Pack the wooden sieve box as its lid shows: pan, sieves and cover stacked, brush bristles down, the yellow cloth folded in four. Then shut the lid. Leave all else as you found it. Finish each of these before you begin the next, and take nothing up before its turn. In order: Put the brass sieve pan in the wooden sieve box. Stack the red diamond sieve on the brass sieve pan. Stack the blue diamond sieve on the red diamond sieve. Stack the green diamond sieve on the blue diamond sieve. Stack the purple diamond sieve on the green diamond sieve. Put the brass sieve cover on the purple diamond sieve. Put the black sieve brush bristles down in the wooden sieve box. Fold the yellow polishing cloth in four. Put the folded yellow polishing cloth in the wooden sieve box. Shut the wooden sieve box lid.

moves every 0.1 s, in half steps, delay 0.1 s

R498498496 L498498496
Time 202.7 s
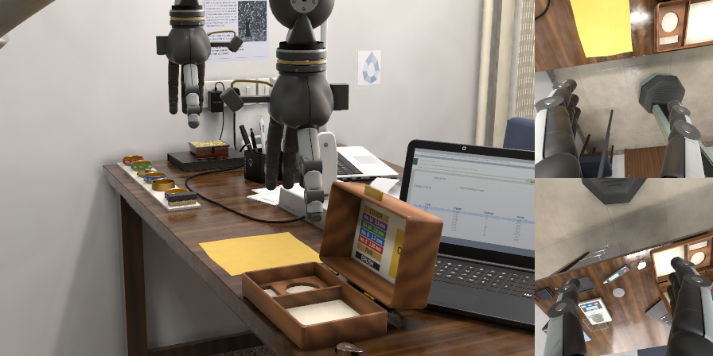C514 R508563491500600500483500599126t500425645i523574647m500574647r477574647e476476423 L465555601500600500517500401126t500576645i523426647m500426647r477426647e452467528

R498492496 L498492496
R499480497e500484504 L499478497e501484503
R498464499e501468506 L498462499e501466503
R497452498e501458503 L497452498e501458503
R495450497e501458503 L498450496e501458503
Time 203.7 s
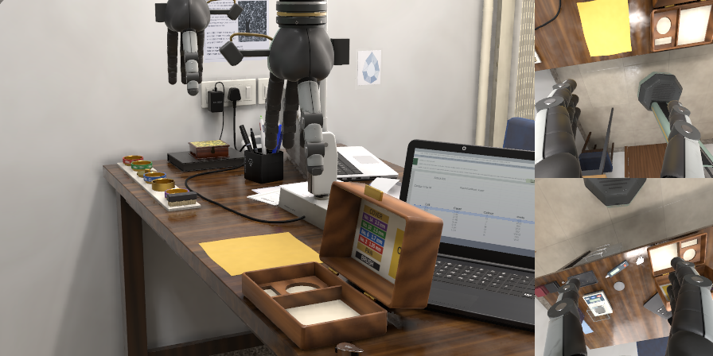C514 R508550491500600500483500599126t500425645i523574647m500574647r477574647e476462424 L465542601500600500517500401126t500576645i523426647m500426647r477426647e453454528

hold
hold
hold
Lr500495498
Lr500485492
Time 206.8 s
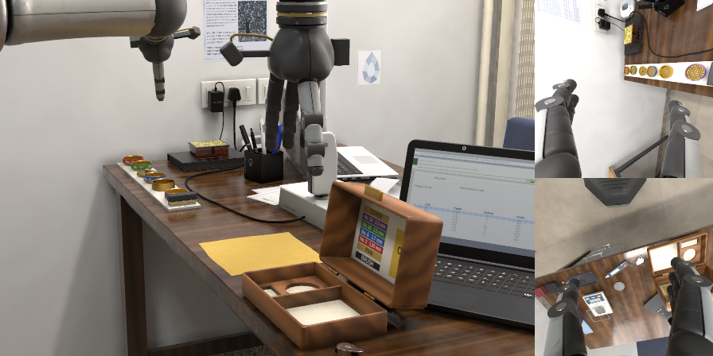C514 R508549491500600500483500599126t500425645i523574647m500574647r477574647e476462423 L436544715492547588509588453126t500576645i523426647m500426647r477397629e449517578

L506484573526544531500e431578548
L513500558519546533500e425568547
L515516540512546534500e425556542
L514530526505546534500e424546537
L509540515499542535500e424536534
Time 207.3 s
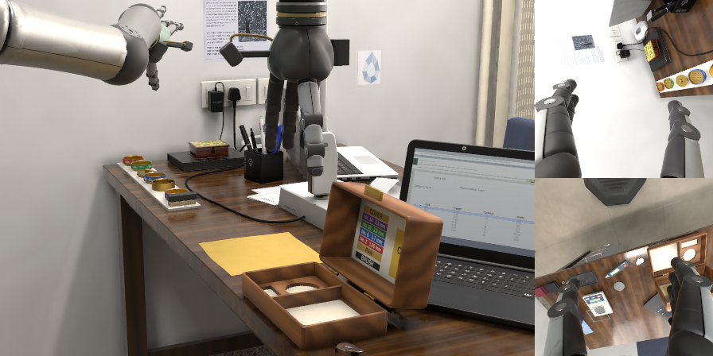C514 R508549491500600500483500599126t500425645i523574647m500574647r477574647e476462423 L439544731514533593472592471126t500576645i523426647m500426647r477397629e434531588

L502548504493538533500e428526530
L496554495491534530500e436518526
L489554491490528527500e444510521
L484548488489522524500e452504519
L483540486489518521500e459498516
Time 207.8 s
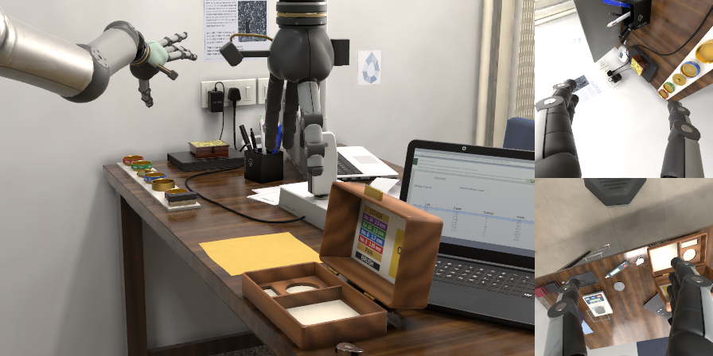C514 R508549491500600500483500599126t500425645i523574647m500574647r477574647e476462423 L440558733532546583439577481126t500576645i523426647m500426647r477397629e417538594

L484532488489514517500e465496513
L486522489492510512500
L491512492496506507500
L494500494
hold
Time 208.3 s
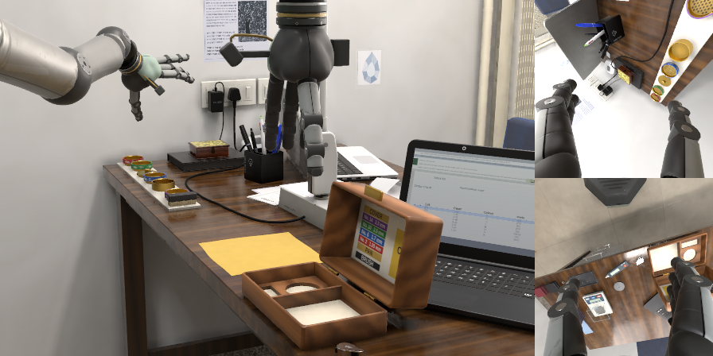C514 R508549491500600500483500599126t500425645i523574647m500574647r477574647e476462423 L437567731534557575426566484126t500576645i523426647m500426647r477397629e410539597

hold
hold
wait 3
L497494493
L495494492
hold
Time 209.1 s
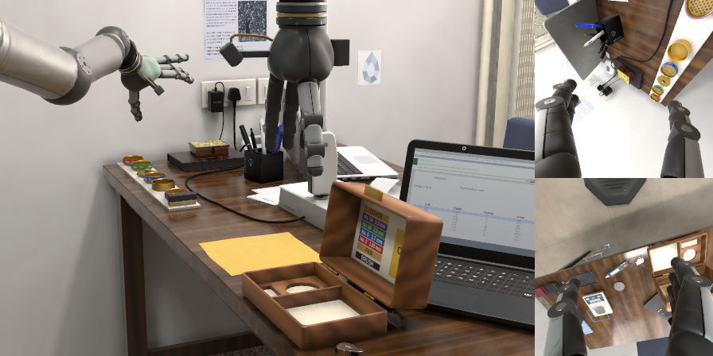C514 R508549491500600500483500599126t500425645i523574647m500574647r477574647e476462423 L437567731534557575426566483126t500576645i523426647m500426647r477397629e410539597

L498496496
hold
hold
L496490500502500501500
L487478506507502507500
L479460515515506517500e475488510
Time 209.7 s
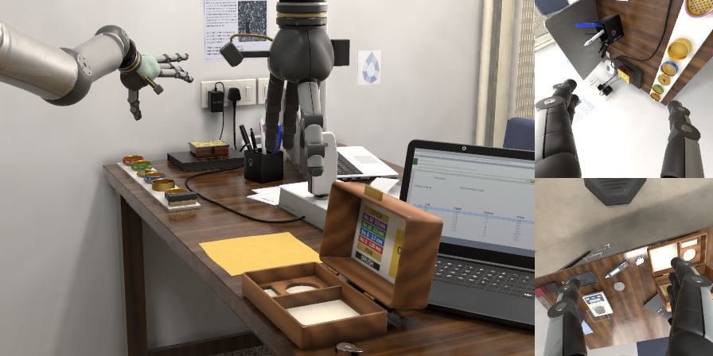C514 R508549491500600500483500599126t500425645i523574647m500574647r477574647e476462423 L435565732533556576425564485126t500576645i523426647m500426647r477397629e410539597

L472442522524510525500e463486514
L469428526529514533500e453480518
L475418524533520540500e449474520
L486418517536526547500e444470521
L497426508535534553500e440462519
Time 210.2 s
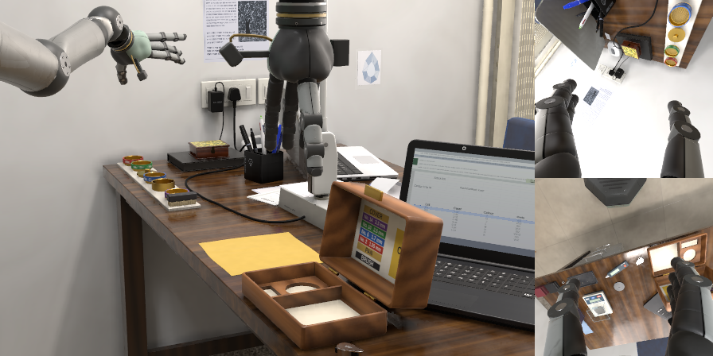C514 R508549491500600500483500599126t500425645i523574647m500574647r477574647e476462423 L430548739528545585409541509126t500576645i523426647m500426647r477397629e400536600

L506444494529540559500e440452519
L507466481522544562500e442444517
L502496468511544564500e449440513
L486524458500542564500e459434509
L463542450491538566500e464426508
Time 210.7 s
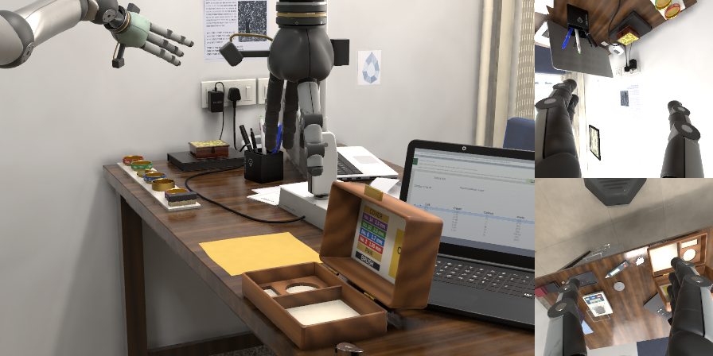C514 R508549491500600500483500599126t500425645i523574647m500574647r477574647e476462423 L431540736535546581414483547126t500576645i523426647m500426647r477397629e384524605

L438552444482530562500e474432507
L417548440477522559500e486438500
L401540439474514555500e487444499
L398526440475506546500e489450498
L402516442477500540500e495456497
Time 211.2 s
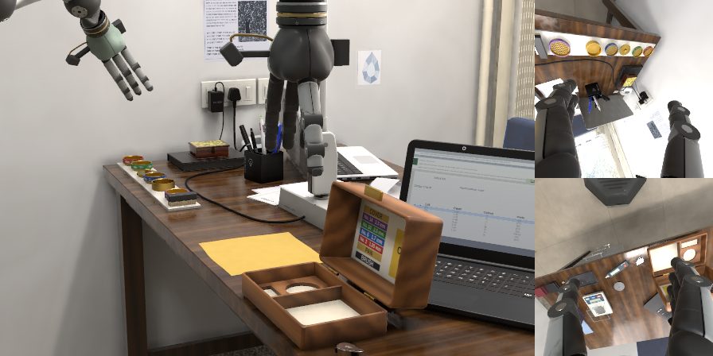C514 R508549491500600500483500599126t500425645i523574647m500574647r477574647e477462423 L412553723518575564445454570126t500576645i523426647m500426647r477397629e378506605

L415504451480498532500
L439498461485498524500
L463496472491498513500
L483498482
L493498488499498502500
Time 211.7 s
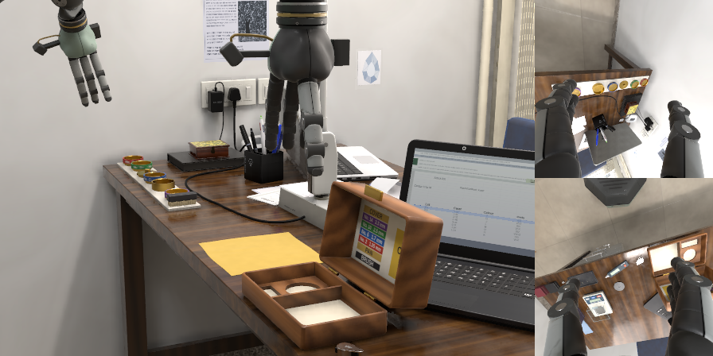C514 R508549491500600500483500599126t500425645i523574647m500574647r477574647e476463423 L395555715500584554455452575126t500576645i523426647m500426647r477397629e377498605

hold
hold
hold
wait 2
L502496494500502500500
L508494491502504501500
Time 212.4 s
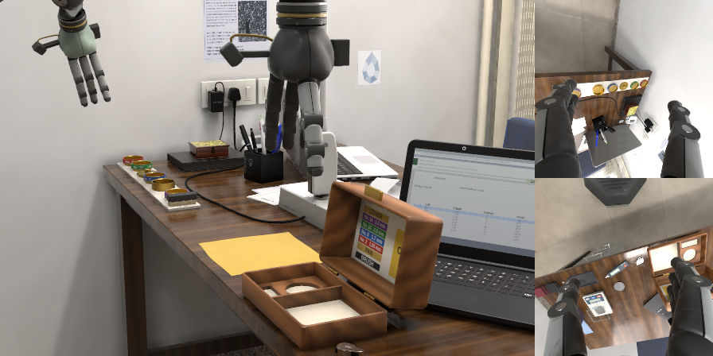C514 R508549491500600500483500599126t500425645i523574647m500574647r477574647e476463423 L394555715499585553454452575126t500576645i523426647m500426647r477397629e378498605

L516492489502506504500
L526490486502508504500
L530490483502510504500e491492499
L537490479501512506500e494488498
L542492475502516508500e496492500
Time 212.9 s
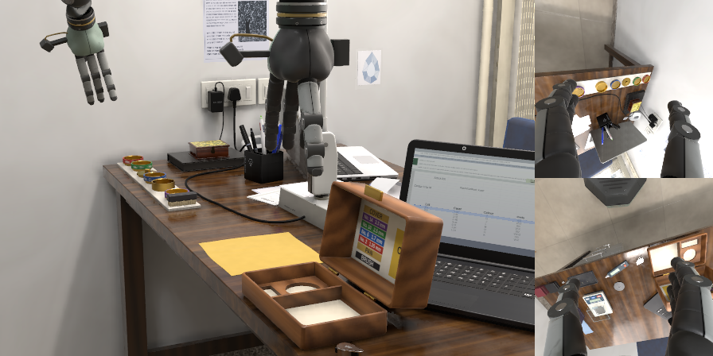C514 R508549491500600500483500599126t500425645i523574647m500574647r477574647e476463423 L401553713500584554461450577126t500576645i523426647m500426647r477397629e376497604

L547498468502518508500e491494499
L546500461502518508500e485492498
L545506453501518510500e485490498
L542514446498520511500
L539524435497522512500
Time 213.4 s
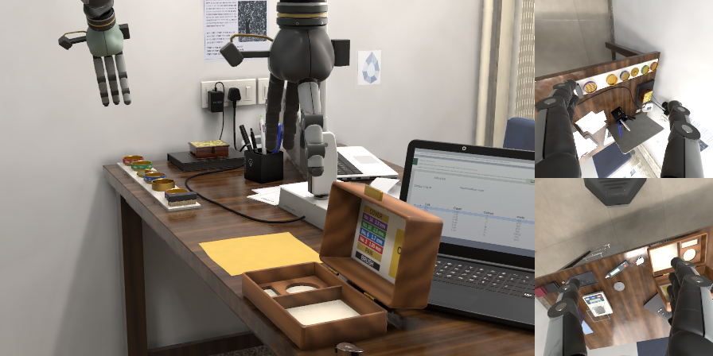C514 R508549491500600500483500599126t500425645i523574647m500574647r477574647e476462423 L414553706501583555478446581126t500576645i523426647m500426647r477397629e373493603

L532532428494522513500e480494494
L526544419492522512500e479500496
L517550414492520512500e476506497
L510560399490520512500e474506495
L500564393485520512500e473508494
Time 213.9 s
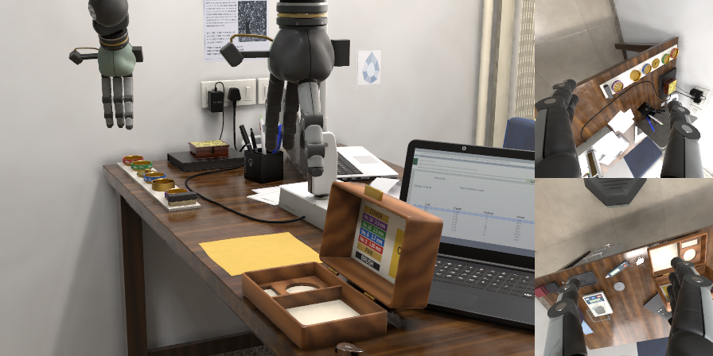C514 R508549491500600500483500599126t500425645i523574647m500574647r477574647e476462423 L422564686501586551501449586126t500576645i523426647m500426647r477397629e365491602

L493572381484520511500e473510494
L488572378482518510500e471512493
L481574369480518509500e473518494
L477572364479518508500e471520493
L475568361479518508500e469520492
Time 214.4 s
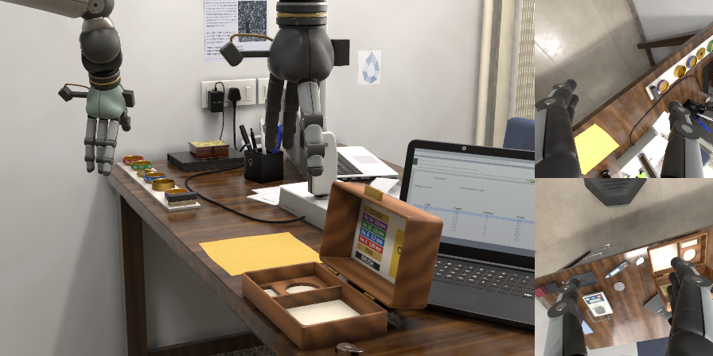C514 R508549491500600500483500599126t500425645i523574647m500574647r477574647e476462423 L421584653500592538522463590126t500576645i523426647m500426647r477397629e356493599

L473560360478516505500e472520492
L473552360476514504500e478522493
L473544364476514504500e478522493
L475536372479512503500e478522493
L477530381480512501500e483520494
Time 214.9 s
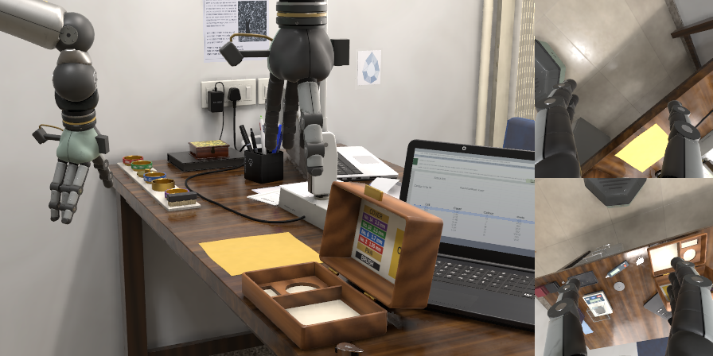C514 R508549491500600500483500599126t500425645i523574647m500574647r477574647e476462423 L414600615500598519537482591126t500576645i523426647m500426647r477397629e348498597

L477522391481510500500e485520493
L482514405483508501500e486516496
L485510419486508500500e492516497
L486506436488506500500e495512497
L490502456493504500500e498510499
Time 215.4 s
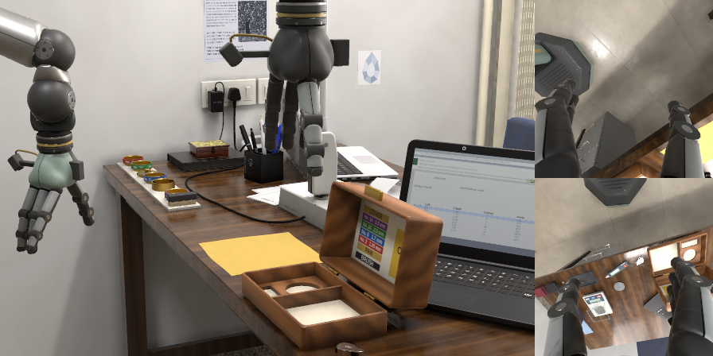C514 R508549491500600500483500599126t500425645i523574647m500574647r477574647e476463423 L408607587500600504545497589126t500576645i523426647m500426647r477397629e343503595

L495500475496502500500
L498498489
L498498496
hold
hold
hold
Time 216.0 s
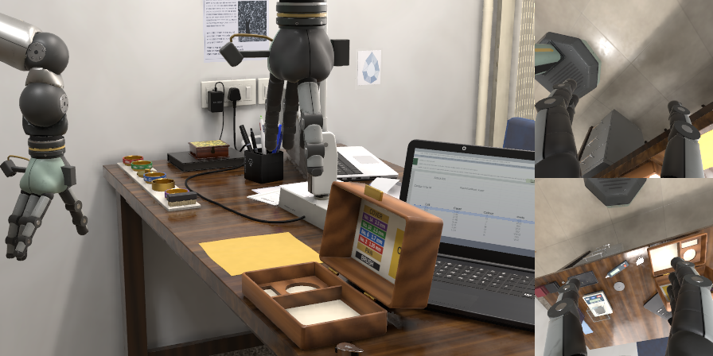C514 R508549491500600500483500599126t500425645i523574647m500574647r477574647e476463424 L407607581500600500547500588126t500576645i523426647m500426647r477397629e342504594

hold
L500498500
L500500500
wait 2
L498498499
hold
B500501500
B500505499
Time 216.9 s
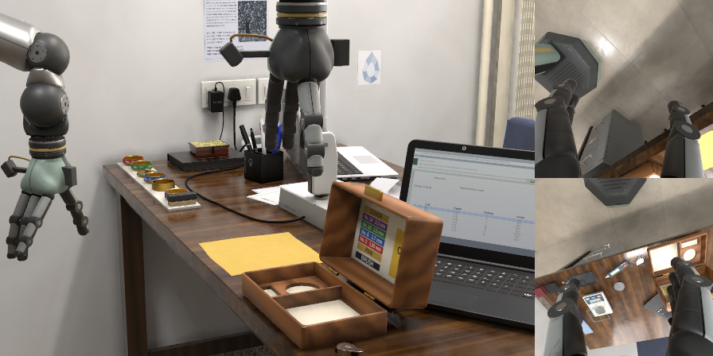C514 R508549491500600500483500599126t500425645i523574647m500574647r477574647e476463423 L407607582500600500547500588126t500576645i523426647m500426647r477397629e342504594

B500511497
B500517495
B500523494
B501529493
B501534492
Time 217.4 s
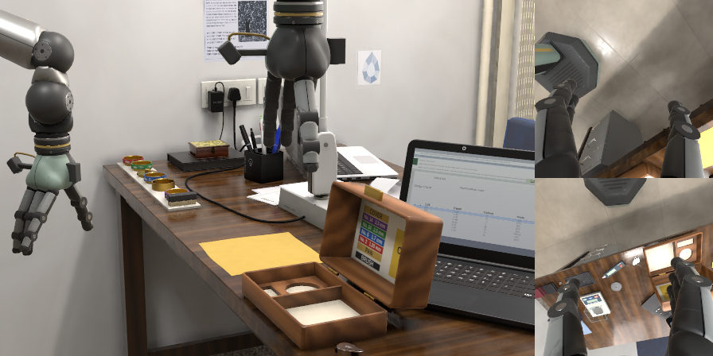C514 R507549497500600500485500599126t500425645i523574647m500574647r477574647e475463429 L408607589500600500548500588126t500576645i523426647m500426647r477397629e343504602

B501539491
B500545489
B501548488
B501552487
B501555486
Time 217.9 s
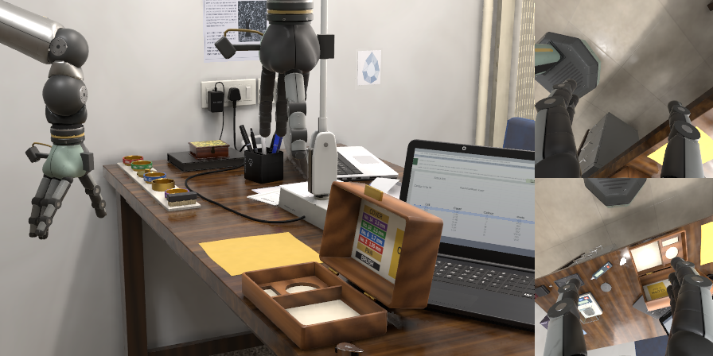C514 R505549517500600500489500599126t500425645i523574647m500574647r477574647e469463452 L410607614500600500552500585126t500576645i523426647m500426647r477397629e346504631

B501558485
B501560485
B501562485
B502566484
B502564484
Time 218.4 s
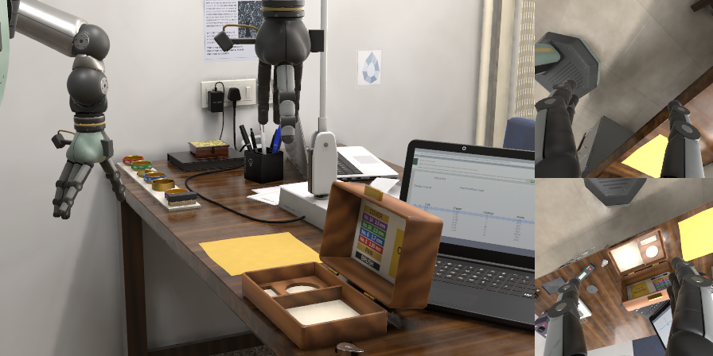C514 R504549540500600500494500600126t500425645i523574647m500574647r477574647e465463474 L414607641500600500556500583126t500576645i523426647m500426647r477397629e350504658

B501564484
B501563484
B502563484
B502562484
B501559485
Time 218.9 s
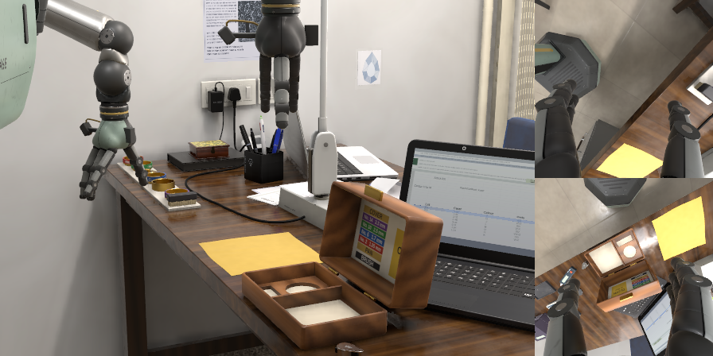C514 R504549566500600500500500600126t500425645i523574647m500574647r477574647e461463503 L420607674500600500561500579126t500576645i523426647m500426647r477397629e358504694

B501557486
B501554487
B501551487
B501545488
B501541490
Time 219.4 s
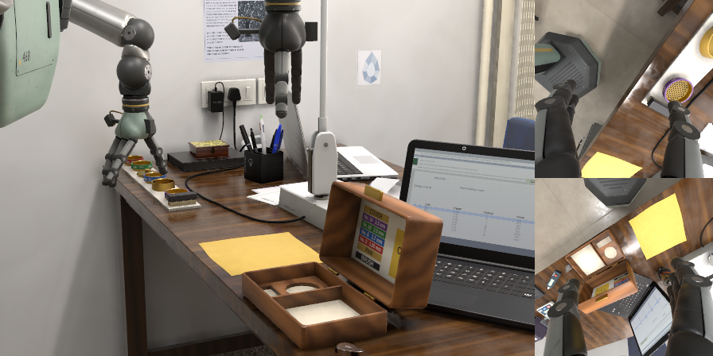C514 R505549589500600500506500600126t500425645i523574647m500574647r477574647e460463528 L427608700500600500565500576126t500576645i523426647m500426647r477397629e366504725

B500536491
B500530492
B500525494
B500519496
B500513497
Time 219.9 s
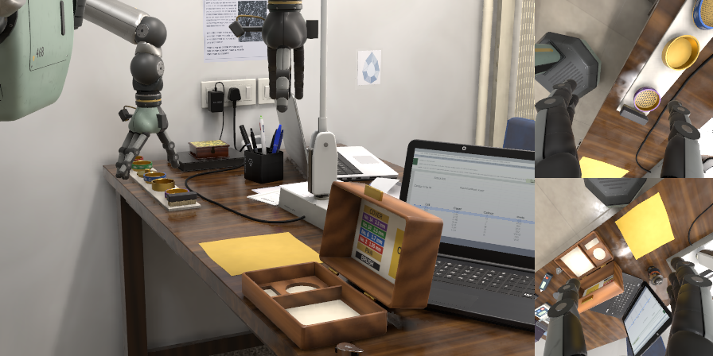C514 R507549602500600500508500600126t500425645i523574647m500574647r477574647e459463544 L432607716500600500567500574126t500576645i523426647m500426647r477397629e372504743

B501507498
hold
hold
hold
hold
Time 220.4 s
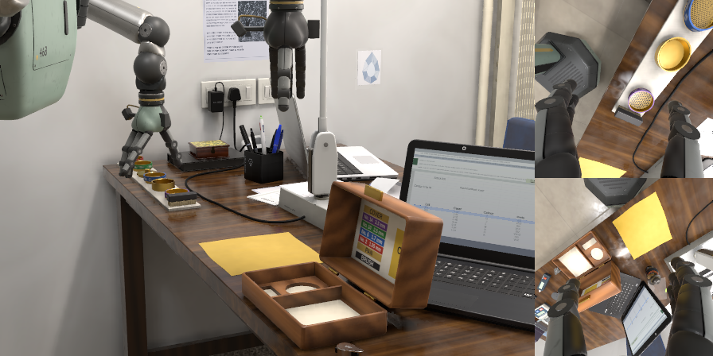C514 R507549604500600500509500600126t500425645i523574647m500574647r477574647e459463547 L433607718500600500568500573126t500576645i523426647m500426647r477397629e373504747

hold
hold
hold
hold
R493500475t500501500i500499500m500499500r500499500 L503502524t500498500i500502500m500502500
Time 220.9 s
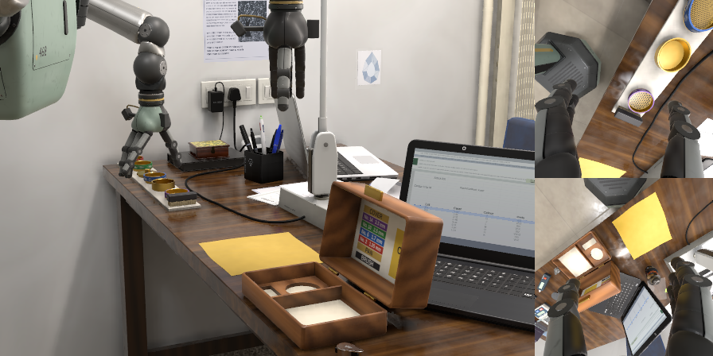C514 R507549604500600500509500600126t500425645i523574647m500574647r477574647e459463547 L433607718500600500568500574126t500576645i523426647m500426647r477397629e373504747

R487504448t500505500i500495500m500495500r500495500 L506506552t500495500i500505500m500505500
R483506421t500508500i500492500m500492500r500492500 L511510577t500492500i500508500m500508500
R482508404t500510500i500490500m500490500r500490500 L514510586t500490500i500510500m500510500e498504499
R481508395t500510500i500489500m500489500r500489500 L513508578t500490500i500511500m500511500
R480510397t500508500i500489500m500489500r500489500e476498417 L508506555t500491500i500511500m500511500
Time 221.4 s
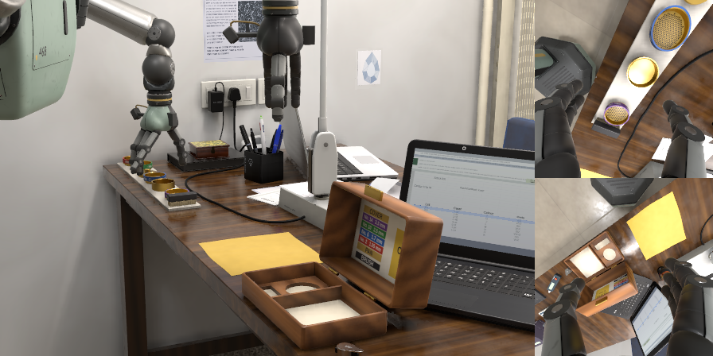C514 R504551586500600500509500600113t500433646i523564647m500564647r477564647e458462532 L436610735500600500568500574113t500567645i523436647m500436647r477397629e372503746

R480510397t500507499i500489499m500489499r500489499e473498422 L503502528t500493500i500511500m500511500
R480508397t500506499i500489499m500489499r500489499e470502423 Lt500494500i500511500m500511500
R479508395t500506500i500489500m500489500r500489500e468506424 Lt500494500i500511500m500511500
R480510397t500507499i500489500m500489500r500489500e464508428 Lt500493499i500504500m500504500
R480510397t500508499i500489500m500489500r500489500e461508433 Lt500492499i500504500m500504500
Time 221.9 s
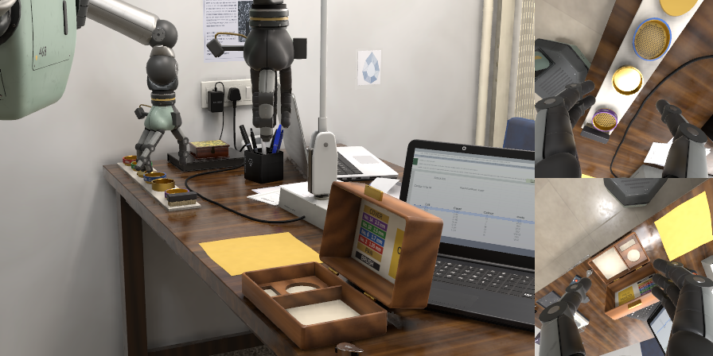C514 R499554558500600500509500600088t500443645i523548646m500548646r477548646e449463508 L437611741500600500568500573087t500557646i523452647m500452647r477397629e372503746

R480510397498500499500t500510500i500488500m500488500r500488500 Lt500491499i500503500m500503500
R480510397t500510500i500488500m500488500r500488500 Lt500499500
R481510395t500510500i500495500m500495500r500495500 L498498499t500489500i500512499m500512499r500503502
R479510395t500510500i500495500m500495500r500495500e453516443 Lt500501500i500501500m500501500r500500499
R479508395t500510500i500497500m500497500r500497500e451514449 Lt500497500r500499499
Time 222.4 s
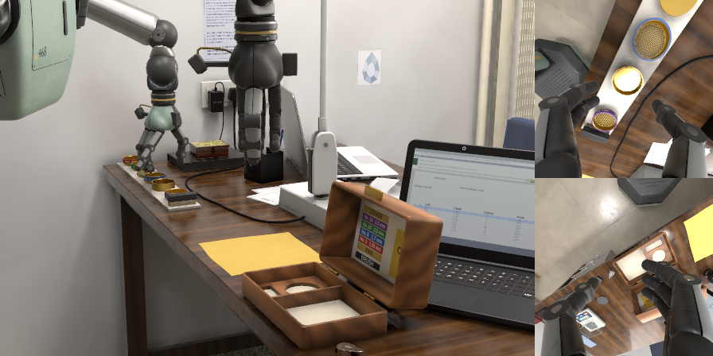C514 R494558531500600500509500600061t500455645i523534646m500534646r477534646e437466490 L437611741500600500568500574071t500548645i523459647m500459647r477399631e372504746

R480510397t500511500e454516454 Lt500499500
R481510402t500504500i500497500m500497500r500497500e457518459 Li500498500m500498500
R485508422t500514498i500492499m500492499r500492499
R488504446t500501500i500499500m500499500r500499500
R493500475t500503500i500499500m500499500r500499500
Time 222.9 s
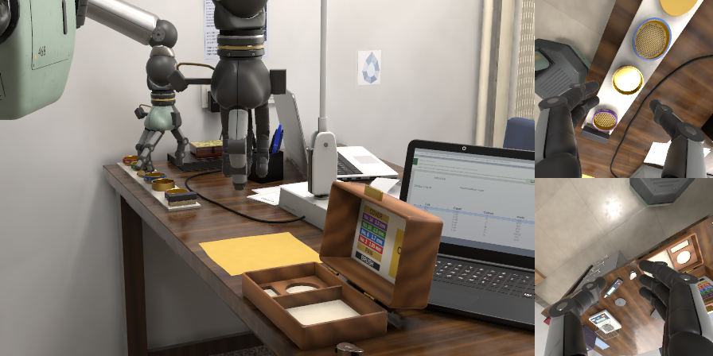C514 R489560506500600500509500600043t500467645i523528646m500528646r477528646e424471477 L437611741500600500568500574072t500546645i523456647m500456647r477397629e372503747

Ri500504501m500504501r500504501
R498498499t500499500i500503500m500503500r500503500
hold
hold
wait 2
R497498497
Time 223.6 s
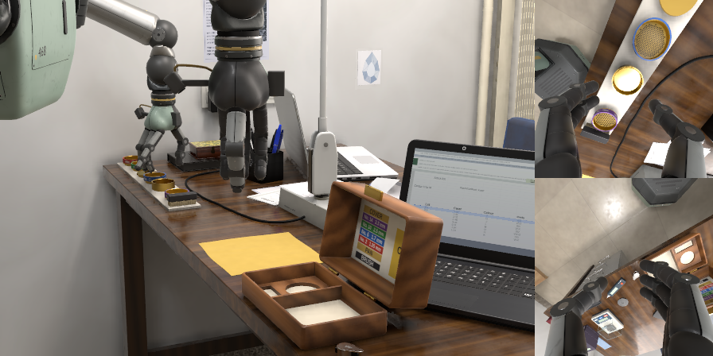C514 R489560504500600500509500600046t500467645i523531646m500531646r477531646e423472476 L437611741500600500568500573072t500546645i523456647m500456647r477397629e372503747

hold
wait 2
L497514503
L496532507
L495544509
L497546510
